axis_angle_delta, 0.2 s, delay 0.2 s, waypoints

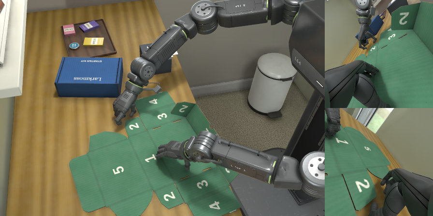R 699 -184 8, 12 8 -99, 83 54 14, 28, tips 13 11 91, 13 67 91, 5 36 62, -8 34 56, -18 33 50. L 592 36 13, 2 -2 -100, -53 84 -3, 81, tips 13 10 103, 18 -89 104, 3 -90 105, -11 -90 102, -24 -88 86. Base. Camera 857 609 958, -24 -63 -74, -94 34 1

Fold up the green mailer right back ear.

right position: 0.0 0.3 -1.0; rotation: 0.28 0.79 -0.55 0.3; gripper: 2.9; thumb: 0.0 0.0 0.0; index: 0.0 0.0 0.0; middle: 0.0 0.0 0.0; ring: 0.0 0.0 -0.1; little: 0.0 0.0 0.0
left position: -0.3 0.2 -1.2; rotation: 0.67 0.70 -0.25 1.8; gripper: 7.3; thumb: -0.1 -0.4 0.1; index: 0.0 0.0 0.0; middle: 0.2 1.3 0.2
base: 0.0 0.0 0.0
